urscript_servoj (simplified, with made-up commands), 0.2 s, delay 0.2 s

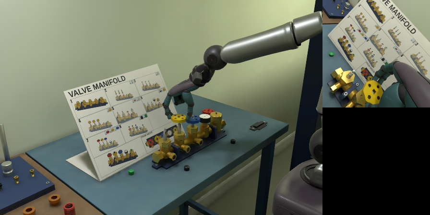R joints 5 6 23 106 2 32 -6, 503 160 152, 0 0 -100, 93 37 0, 47, tips 15 15 125, 24 77 125, 6 77 125, -10 42 56, -22 42 51. Torso joints 604. Base. Camera -217 966 632, 65 -65 -38, -71 -70 -1
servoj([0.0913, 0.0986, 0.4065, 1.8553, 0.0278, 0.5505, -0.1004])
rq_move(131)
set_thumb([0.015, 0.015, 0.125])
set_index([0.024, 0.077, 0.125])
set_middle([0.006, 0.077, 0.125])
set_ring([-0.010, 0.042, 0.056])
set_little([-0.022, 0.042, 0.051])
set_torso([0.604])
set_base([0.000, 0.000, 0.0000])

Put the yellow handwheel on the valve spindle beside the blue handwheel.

servoj([0.0967, 0.0948, 0.4058, 1.8611, 0.0368, 0.5484, -0.1116])
rq_move(170)
set_thumb([0.016, 0.031, 0.122])
set_index([0.023, 0.069, 0.124])
set_middle([0.006, 0.068, 0.123])
set_ring([-0.011, 0.042, 0.056])
set_little([-0.021, 0.041, 0.052])
